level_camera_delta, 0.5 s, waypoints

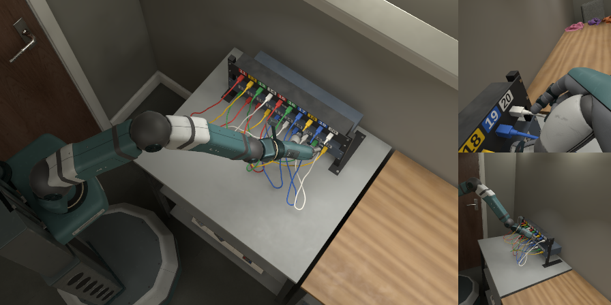R 244 1455 654, 50 54 68, 81 0 -59, 28, tips 15 17 124, 15 77 125, 6 44 74. Base. Camera 2480, -1 92 38, 100 1 0

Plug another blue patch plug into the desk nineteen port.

R411457455497504512499t500500500i500499500m500500500 B500500500
